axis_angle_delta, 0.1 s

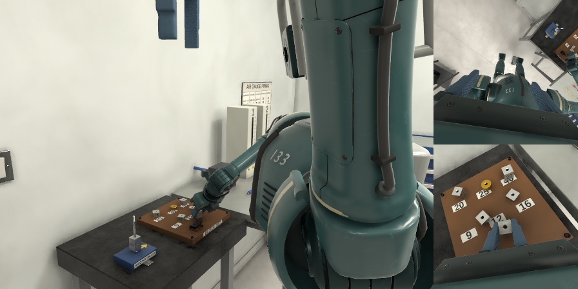R 373 -482 892, 46 -41 -79, -65 -76 0, 24. L 265 116 1442, 0 0 -100, 0 -100 0, 110. Base. Camera 153 531 1389, 14 -96 -22, -99 -15 1

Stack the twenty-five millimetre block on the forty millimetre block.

right position: 0.4 0.8 3.3; rotation: 0.00 0.00 1.00 1.5; gripper: 0.0
left position: 0.0 0.0 0.0
base: 0.0 0.0 0.0
